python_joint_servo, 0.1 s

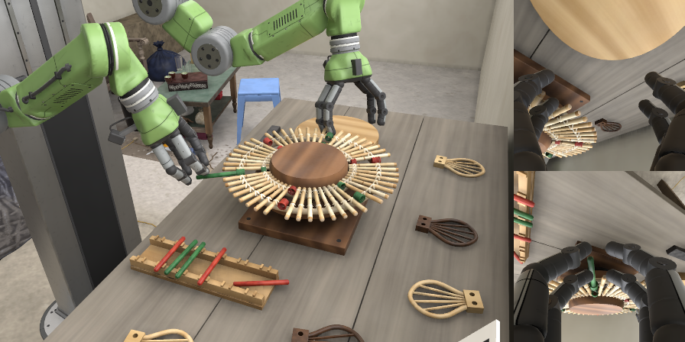R joints -14 -38 52 106 151 119 27, 415 -66 109, 34 28 -90, -65 76 -1, 14, tips 19 -15 146, 18 15 146, -18 15 146, -18 -16 146. L joints 14 11 26 83 142 138 -6, 573 260 99, 25 -18 -95, 59 81 0, 99, tips 18 58 147, 18 -57 147, -18 -58 147, -18 57 146. Torso joints 710. Base. Camera 929 -579 537, -50 69 -52, 82 57 -4
right.servo_j([-0.239, -0.658, 0.913, 1.854, 2.632, 2.080, 0.463])
right.gripper.move(0.014)
right.move_thumb(0.019, -0.015, 0.146)
right.move_index(0.018, 0.015, 0.146)
right.move_middle(-0.018, 0.015, 0.146)
right.move_ring(-0.018, -0.016, 0.146)
left.servo_j([0.245, 0.188, 0.451, 1.456, 2.475, 2.404, -0.112])
left.gripper.move(0.099)
left.move_thumb(0.018, 0.058, 0.147)
left.move_index(0.018, -0.057, 0.147)
left.move_middle(-0.018, -0.058, 0.147)
left.move_ring(-0.018, 0.057, 0.146)
torso.move(0.710)
base.move(0.000, 0.000, 0.000)

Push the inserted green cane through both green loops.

right.servo_j([-0.245, -0.660, 0.886, 1.879, 2.668, 2.035, 0.500])
right.gripper.move(0.015)
right.move_index(0.018, 0.016, 0.147)
right.move_middle(-0.018, 0.016, 0.146)
left.servo_j([0.244, 0.191, 0.448, 1.453, 2.477, 2.401, -0.109])
left.move_index(0.018, -0.058, 0.147)
left.move_ring(-0.018, 0.058, 0.146)
